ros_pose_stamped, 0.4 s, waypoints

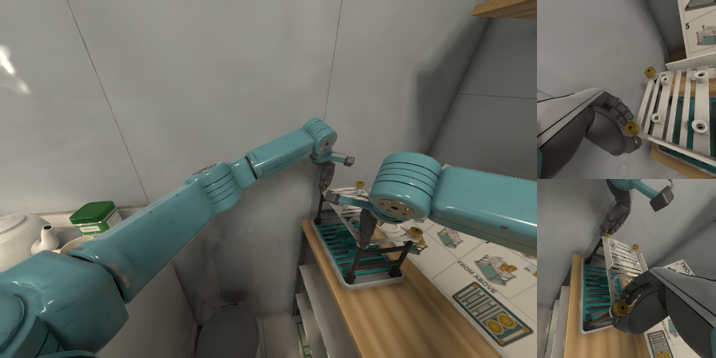R 558 29 190, 0 -1 -100, 100 1 0, 31, tips 15 24 124, 24 70 125, 6 70 125. L 728 184 188, 0 1 -100, -100 -5 0, 32, tips 16 -23 124, 24 -71 126, 7 -70 125. Base. Head 34 29. Camera 186 51 508, 73 48 -49, 55 -83 0
right_pose: {position: {x: 0.5584, y: 0.0292, z: 0.1896}, orientation: {x: 0.704, y: 0.710, z: -0.002, w: 0.004}}
right_gripper: {position: 0.0312}
right_thumb: {thumb_x: 0.0146, thumb_y: 0.0236, thumb_z: 0.1241}
right_index: {index_x: 0.0236, index_y: 0.0698, index_z: 0.1252}
right_middle: {middle_x: 0.0059, middle_y: 0.0697, middle_z: 0.1252}
left_pose: {position: {x: 0.7284, y: 0.1843, z: 0.1881}, orientation: {x: -0.726, y: 0.688, z: 0.003, w: 0.000}}
left_gripper: {position: 0.0323}
left_thumb: {thumb_x: 0.0157, thumb_y: -0.0231, thumb_z: 0.1243}
left_index: {index_x: 0.0241, index_y: -0.0708, index_z: 0.1257}
left_middle: {middle_x: 0.0069, middle_y: -0.0699, middle_z: 0.1252}
base: {forward: 0.0000, left: 0.0000, turn_left: 0.000}
head: {pan: 0.588, tilt: 0.511}

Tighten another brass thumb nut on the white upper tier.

right_pose: {position: {x: 0.5587, y: 0.0285, z: 0.1896}, orientation: {x: 0.398, y: 0.917, z: -0.001, w: 0.001}}
right_gripper: {position: 0.0318}
right_thumb: {thumb_x: 0.0147, thumb_y: 0.0229, thumb_z: 0.1241}
right_index: {index_x: 0.0236, index_y: 0.0697, index_z: 0.1252}
right_middle: {middle_x: 0.0059, middle_y: 0.0700, middle_z: 0.1251}
left_pose: {position: {x: 0.7294, y: 0.1838, z: 0.1890}, orientation: {x: -0.927, y: 0.375, z: 0.000, w: -0.002}}
left_gripper: {position: 0.0321}
left_thumb: {thumb_x: 0.0148, thumb_y: -0.0236, thumb_z: 0.1240}
left_index: {index_x: 0.0242, index_y: -0.0705, index_z: 0.1257}
left_middle: {middle_x: 0.0070, middle_y: -0.0699, middle_z: 0.1249}
base: {forward: 0.0000, left: -0.0001, turn_left: 0.000}
